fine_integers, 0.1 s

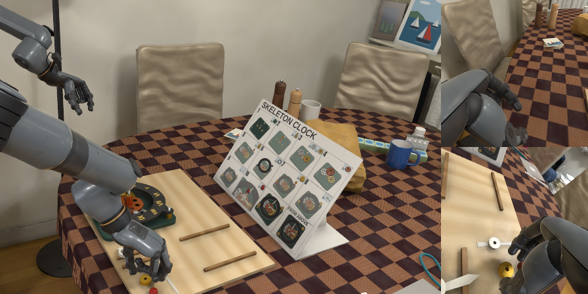R 381 -439 45, 0 0 -100, 72 -70 0, 36, tips 17 21 124, 26 73 124, 6 73 124, -13 40 66. L 496 167 175, 18 -51 -84, -87 -48 10, 13, tips 16 -26 123, 25 -67 125, 6 -43 74, -13 -40 67. Base. Camera -12 -1092 736, 59 68 -44, 79 -61 11
38123,-43860,4492,28918,12264,9,3558,1689,2102,12386,2592,7303,12432,560,7317,12431,-1308,3989,6649,49564,16731,17524,23545,-13423,6034,1293,1630,-2565,12344,2531,-6688,12503,560,-4328,7440,-1311,-4029,6668,0,0,0

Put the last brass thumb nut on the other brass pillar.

38133,-43861,3460,28918,12262,11,3559,1694,2102,12390,2628,7294,12435,560,7341,12422,-1314,3987,6659,49562,16743,17499,23545,-13421,6031,1354,1637,-2551,12347,2475,-6697,12500,560,-4329,7450,-1313,-4029,6678,-16,0,-1
